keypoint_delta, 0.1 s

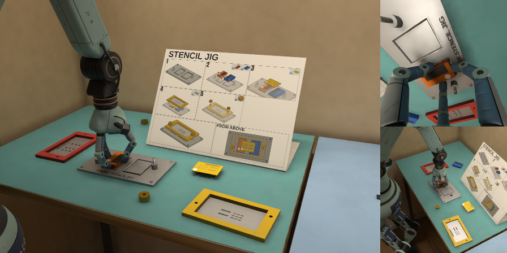R -215 432 840, 0 100 1, -99 0 -16, 39, tips 0 -30 146, 22 11 146, -24 12 145. Base. Camera 457, -1 38 93, 100 2 0

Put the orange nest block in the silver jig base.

R500499500496500499504500501t500499500i501501500m499500500 B500500500
